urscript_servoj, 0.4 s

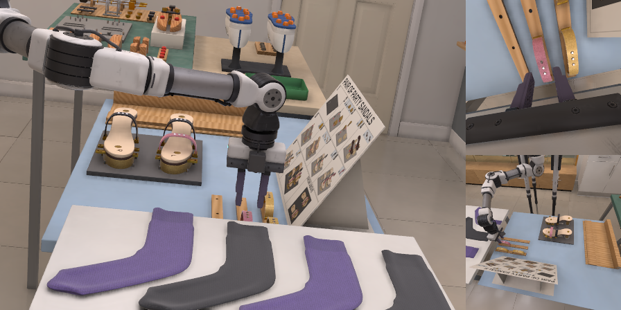R joints 56 91 -98 77 -87 82 -68, 816 -182 91, -1 1 -100, 100 -3 -1, 32. Torso joints 599. Base. Camera 662 -1574 687, 7 94 -34, 99 -4 12
servoj([0.9738, 1.5890, -1.7122, 1.3418, -1.5112, 1.4393, -1.1793])
rq_move(180)
set_torso([0.599])
set_base([0.000, 0.000, 0.0000])

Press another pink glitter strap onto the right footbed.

servoj([0.9766, 1.5841, -1.7175, 1.3491, -1.5212, 1.4274, -1.1779])
